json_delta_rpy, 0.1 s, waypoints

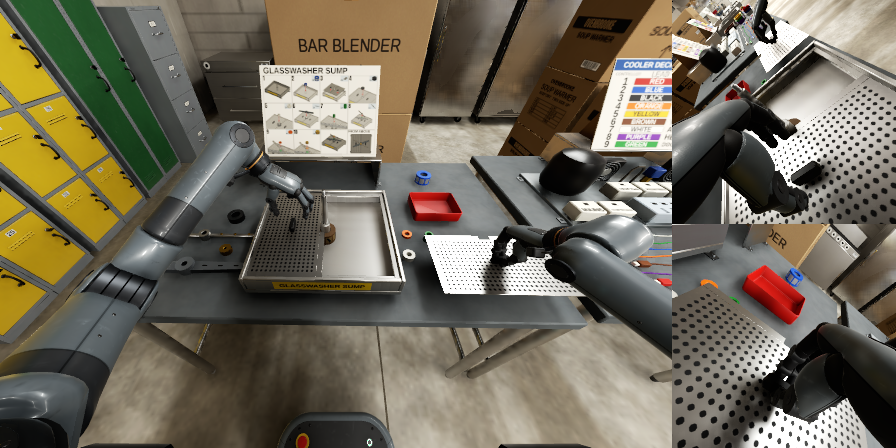R 478 -428 85, 1 2 -100, 100 -4 1, 8, tips 17 34 123, 24 58 125, 6 58 124, -14 42 56. L 595 124 141, 1 0 -100, 2 100 0, 65, tips 16 -6 123, 27 -88 125, 6 -88 125, -13 -40 67. Base. Head 0 45. Camera 132 -1 555, 71 0 -71, 0 -100 0

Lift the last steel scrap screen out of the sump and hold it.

{"right": {"position": {"x": -2.4, "y": -4.7, "z": -3.5}, "rotation": {"roll": -0.2, "pitch": 0.0, "yaw": 0.1}, "grip": 0.00, "thumb": {"thumb_x": 4.3, "thumb_y": 31.0, "thumb_z": -13.6}, "index": {"index_x": -2.0, "index_y": -19.0, "index_z": -8.0}, "middle": {"middle_x": 0.0, "middle_y": -12.6, "middle_z": -6.4}, "ring": {"ring_x": 0.0, "ring_y": 1.0, "ring_z": 0.0}}, "left": {"position": {"x": -0.3, "y": 0.8, "z": 0.1}, "thumb": {"thumb_x": 0.1, "thumb_y": -0.1, "thumb_z": 0.0}, "index": {"index_x": 0.4, "index_y": -0.5, "index_z": -0.1}, "middle": {"middle_x": 0.0, "middle_y": -0.2, "middle_z": 0.0}, "ring": {"ring_x": -0.1, "ring_y": -0.1, "ring_z": -0.4}}, "base": {"forward": 0.1, "left": 0.0, "turn_left": 0.0}, "head": {"pan": 0.1, "tilt": 0.0}}
